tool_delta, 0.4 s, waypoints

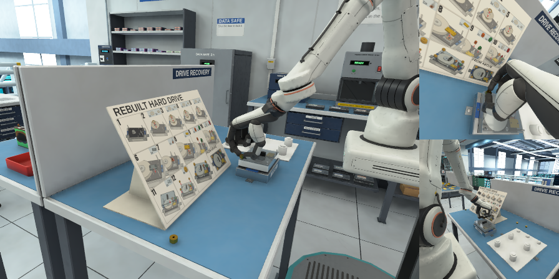R 124 314 783, -4 100 1, -72 -3 70, 0, tips 24 50 154, 26 82 156, 9 62 96, -14 58 86, -30 57 77. Base. Camera 369, 1 31 95, 100 -4 0

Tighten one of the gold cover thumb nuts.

R501497501500495599499t503519491i503484490m500500495r500501495l500502496 B500501500
